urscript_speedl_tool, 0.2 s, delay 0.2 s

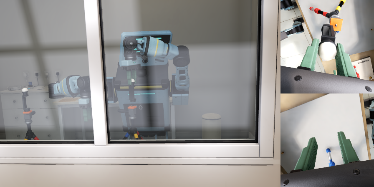R -321 426 1666, -1 100 0, 22 0 98, 38. L -55 222 1621, 1 100 0, -59 0 -81, 30. Base. Camera 643, -1 17 98, 100 4 0

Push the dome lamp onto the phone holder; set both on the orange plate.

speedl(in_tool([0.000, 0.000, 0.000, 0.00, 0.00, 0.00]), a=5) # right
rq_move(167) # right
speedl(in_tool([0.007, 0.019, 0.041, 0.00, 0.00, 0.00]), a=5) # left
rq_move(255) # left
set_base([0.000, 0.000, 0.00])
